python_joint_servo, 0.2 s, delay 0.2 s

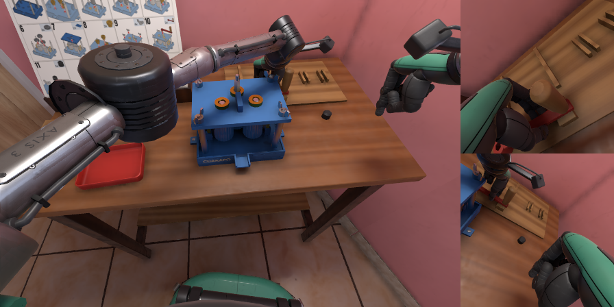R joints 128 78 -113 131 70 -68 55, 464 -243 992, 0 1 -100, 100 4 0, 0, tips 21 44 80, 18 48 125, 6 43 75, -10 40 66, -22 39 59. L joints 91 -8 -95 36 59 -65 64, 682 -52 859, -6 -1 -100, -98 -20 6, 13, tips 15 -32 124, 23 -60 125, 6 -60 125, -10 -40 58, -21 -40 53. Torso joints 226. Base. Head 6 46. Camera 142 9 1266, 58 8 -81, 11 -99 -2
right.servo_j([2.237, 1.366, -1.964, 2.280, 1.217, -1.180, 0.952])
right.gripper.move(0.000)
right.move_thumb(0.021, 0.044, 0.080)
right.move_index(0.018, 0.048, 0.125)
right.move_middle(0.006, 0.043, 0.075)
right.move_ring(-0.010, 0.040, 0.066)
right.move_little(-0.022, 0.039, 0.059)
left.servo_j([1.597, -0.144, -1.654, 0.622, 1.027, -1.137, 1.121])
left.gripper.move(0.013)
left.move_thumb(0.015, -0.032, 0.124)
left.move_index(0.023, -0.060, 0.125)
left.move_middle(0.006, -0.060, 0.125)
left.move_ring(-0.010, -0.040, 0.058)
left.move_little(-0.021, -0.040, 0.053)
torso.move(0.226)
base.move(0.000, 0.000, 0.000)
head.move(0.111, 0.804)

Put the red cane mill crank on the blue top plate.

right.move_index(0.018, 0.047, 0.125)
right.move_middle(0.006, 0.044, 0.075)
right.move_ring(-0.010, 0.041, 0.066)
left.servo_j([1.688, -0.073, -1.595, 0.769, 1.040, -1.258, 1.135])
left.gripper.move(0.000)
left.move_thumb(0.017, -0.052, 0.117)
left.move_index(0.022, -0.049, 0.122)
left.move_middle(0.005, -0.052, 0.121)
left.move_ring(-0.010, -0.042, 0.056)
left.move_little(-0.021, -0.042, 0.051)
